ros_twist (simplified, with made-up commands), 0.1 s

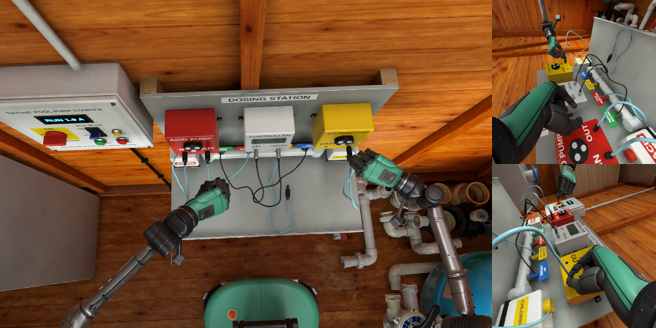R 595 -245 202, 70 38 -61, 6 82 57, 0, tips 16 37 125, 17 54 125, 7 45 63, -10 43 56, -22 42 51. L 521 146 261, 78 0 -63, 0 100 0, 10, tips 15 -29 124, 15 -65 125, 6 -43 74, -10 -40 66, -21 -39 59. Camera 333 77 1156, 26 -2 -97, -4 -100 1

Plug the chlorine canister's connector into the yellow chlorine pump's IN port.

right_twist: {linear: {x: 0.018, y: -0.005, z: 0.002}, angular: {x: 0.00, y: 0.00, z: 0.00}}
right_gripper: {position: 0.000}
right_thumb: {thumb_x: 0.000, thumb_y: 0.000, thumb_z: 0.000}
right_index: {index_x: 0.000, index_y: 0.000, index_z: 0.000}
right_middle: {middle_x: 0.000, middle_y: 0.000, middle_z: 0.000}
right_ring: {ring_x: 0.000, ring_y: 0.000, ring_z: 0.000}
right_little: {little_x: 0.000, little_y: 0.000, little_z: 0.000}
left_twist: {linear: {x: 0.000, y: 0.000, z: 0.000}, angular: {x: 0.00, y: 0.00, z: 0.00}}
left_gripper: {position: 0.011}
left_thumb: {thumb_x: 0.000, thumb_y: 0.000, thumb_z: 0.000}
left_index: {index_x: 0.000, index_y: 0.000, index_z: 0.000}
left_middle: {middle_x: 0.000, middle_y: 0.000, middle_z: 0.000}
left_ring: {ring_x: 0.000, ring_y: 0.000, ring_z: 0.000}
left_little: {little_x: 0.000, little_y: 0.000, little_z: 0.000}
